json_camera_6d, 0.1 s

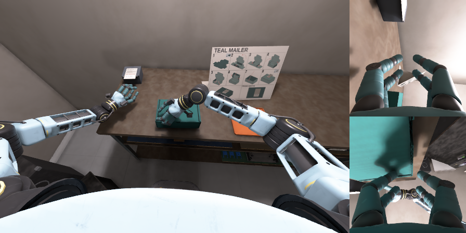R -63 -1 578, -71 39 59, -9 78 -61, 38, tips 18 -28 131, 19 27 131, -19 26 131, -19 -26 131. L -241 -155 679, 56 -65 51, 1 -61 -79, 19, tips 18 18 131, 19 -18 131, -19 -18 131, -19 18 131. Base. Head 4 56. Camera 1379, 0 -55 -83
{"right": {"position": [-0.063, -0.001, 0.578], "rotation": [0.702, 0.486, 0.521, -0.087, 0.784, -0.614], "gripper": 0.038, "thumb": [0.018, -0.028, 0.131], "index": [0.019, 0.027, 0.131], "middle": [-0.019, 0.026, 0.131], "ring": [-0.019, -0.026, 0.131]}, "left": {"position": [-0.241, -0.155, 0.679], "rotation": [-0.827, -0.447, 0.340, 0.007, -0.613, -0.790], "gripper": 0.019, "thumb": [0.018, 0.018, 0.131], "index": [0.019, -0.018, 0.131], "middle": [-0.019, -0.018, 0.131], "ring": [-0.019, 0.018, 0.131]}, "base": [0.000, 0.000, 0.000], "head": [0.062, 0.982]}

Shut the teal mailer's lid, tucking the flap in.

{"right": {"position": [-0.064, 0.003, 0.581], "rotation": [0.696, 0.509, 0.506, -0.088, 0.760, -0.644], "gripper": 0.038, "thumb": [0.019, -0.026, 0.131], "index": [0.019, 0.027, 0.131], "middle": [-0.019, 0.027, 0.131], "ring": [-0.019, -0.027, 0.131]}, "left": {"position": [-0.281, -0.189, 0.716], "rotation": [-0.969, -0.193, 0.152, -0.012, -0.578, -0.816], "gripper": 0.019, "thumb": [0.018, 0.018, 0.131], "index": [0.019, -0.017, 0.131], "middle": [-0.019, -0.018, 0.131], "ring": [-0.019, 0.018, 0.131]}, "base": [0.000, 0.000, 0.000], "head": [0.062, 0.982]}
